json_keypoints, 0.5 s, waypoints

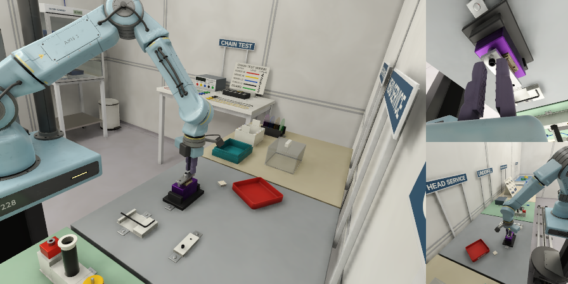R 436 352 97, 0 0 -100, 95 -31 0, 13. Camera 824 -240 498, -44 81 -39, 85 51 10
{"arm": {"points": [435.2, 351.8, 216.5, 420.2, 357.5, 96.5, 451.3, 347.3, 96.6]}}

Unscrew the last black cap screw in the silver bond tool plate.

{"arm": {"points": [433.3, 351.5, 212.2, 425.4, 357.0, 92.1, 442.3, 346.4, 92.2]}}
